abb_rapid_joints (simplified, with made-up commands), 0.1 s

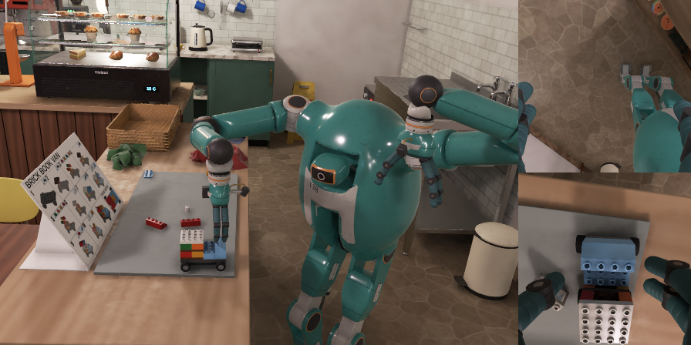R joints 81 45 -58 93 83 -99 8, 485 -120 120, 0 0 -100, 57 82 0, 74, tips 0 -47 145, 12 45 147, -12 45 146. L joints 104 101 -58 124 -54 107 -36, 285 320 341, 0 0 -100, 0 -100 0, 126, tips 0 75 145, 12 -74 147, -12 -74 147. Torso joints 481. Base. Camera 1292 769 807, -68 -62 -39, -69 72 5
T_ROB_R: MoveAbsJ [81.0,44.6,-58.2,92.8,82.9,-98.8,7.5], v10, fine, tool0;
T_ROB_R: g_MoveTo 74.3;
T_ROB_R: Set_thumb [0.0,-46.5,144.7];
T_ROB_R: Set_index [11.5,44.9,146.6];
T_ROB_R: Set_middle [-11.5,45.0,146.3];
T_ROB_L: MoveAbsJ [104.4,101.4,-58.2,123.7,-54.3,106.9,-36.3], v10, fine, tool0;
T_ROB_L: g_MoveTo 126.1;
T_ROB_L: Set_thumb [0.0,75.1,145.4];
T_ROB_L: Set_index [11.5,-74.0,146.6];
T_ROB_L: Set_middle [-11.5,-74.0,146.6];
Set_torso [481.2];
Set_base [0.0,0.0,0.0];

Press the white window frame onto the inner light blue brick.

T_ROB_R: MoveAbsJ [80.9,47.7,-57.5,94.1,84.2,-99.1,-12.5], v150, fine, tool0;
T_ROB_R: g_MoveTo 76.8;
T_ROB_R: Set_thumb [0.0,-47.2,145.6];
T_ROB_R: Set_index [11.5,46.1,146.5];
T_ROB_R: Set_middle [-11.5,46.2,146.2];
T_ROB_L: MoveAbsJ [104.3,101.2,-58.3,123.7,-54.4,106.9,-36.3], v10, fine, tool0;
Set_base [0.2,0.0,0.0];
